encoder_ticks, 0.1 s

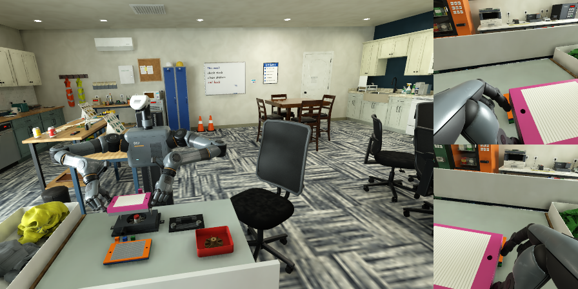R joints 59 75 -59 120 61 -50 88, 616 -129 951, 3 52 -85, 98 -17 -7, 28, tips 16 16 124, 26 77 125, 6 44 75, -13 40 67. L joints 57 65 -56 117 55 -56 89, 618 73 951, 2 -52 -85, -99 -12 5, 28, tips 16 -16 124, 26 -77 125, 6 -44 75, -13 -40 67. Torso joints 561. Base. Camera 1587 236 1491, -95 14 -28, 15 99 -4
2716,2903,1379,3409,2740,1476,3053,28,16,16,124,26,77,125,6,44,75,-13,40,67,2702,2783,1415,3384,2673,1412,3059,28,16,-16,124,26,-77,125,6,-44,75,-13,-40,67,561,0,0,2048

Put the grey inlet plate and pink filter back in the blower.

2690,2949,1389,3491,2717,1481,3104,28,24,16,124,26,77,125,6,44,75,-13,41,67,2670,2817,1428,3469,2643,1401,3108,28,22,-15,124,26,-75,125,6,-43,75,-13,-40,67,561,0,0,2048
